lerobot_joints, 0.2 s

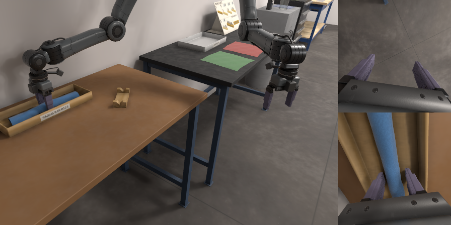R joints 10 24 65 57 -11 -83 -5, 250 -732 908, 0 1 -100, 78 63 0, 50. L joints 28 -3 -5 68 -1 -96 7, 585 184 999, 0 0 -100, 0 100 0, 94. Torso joints 641. Camera 1323 -497 1489, -81 25 -52, 27 96 4
{"right_j1.pos": 9.6, "right_j2.pos": 24.5, "right_j3.pos": 65.1, "right_j4.pos": 56.6, "right_j5.pos": -11.1, "right_j6.pos": -82.9, "right_j7.pos": -5.4, "right_grip.pos": 53, "left_j1.pos": 27.8, "left_j2.pos": -3.0, "left_j3.pos": -5.5, "left_j4.pos": 68.3, "left_j5.pos": -1.1, "left_j6.pos": -96.3, "left_j7.pos": 7.4, "left_grip.pos": 100, "t1.pos": 640.9}

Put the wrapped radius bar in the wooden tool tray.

{"right_j1.pos": 9.7, "right_j2.pos": 23.2, "right_j3.pos": 66.3, "right_j4.pos": 63.8, "right_j5.pos": -11.9, "right_j6.pos": -89.0, "right_j7.pos": -5.4, "right_grip.pos": 64, "left_j1.pos": 27.9, "left_j2.pos": -3.1, "left_j3.pos": -5.5, "left_j4.pos": 68.3, "left_j5.pos": -1.1, "left_j6.pos": -96.3, "left_j7.pos": 7.4, "left_grip.pos": 100, "t1.pos": 641.0}
